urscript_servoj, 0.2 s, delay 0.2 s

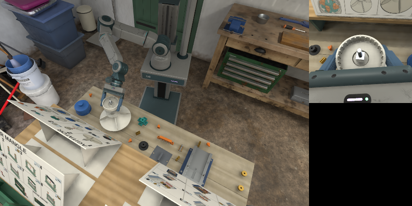R joints 87 71 90 129 56 -49 69, 573 -180 161, 78 -8 -62, -9 -100 1, 90. Torso joints 492. Camera 1052 182 956, -57 -13 -81, -24 97 2
servoj([1.5241, 1.2446, 1.5623, 2.2576, 0.9715, -0.8470, 1.2087])
rq_move(46)
set_torso([0.492])

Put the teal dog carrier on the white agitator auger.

servoj([1.5145, 1.2425, 1.5579, 2.2508, 0.9797, -0.8479, 1.2071])
rq_move(0)
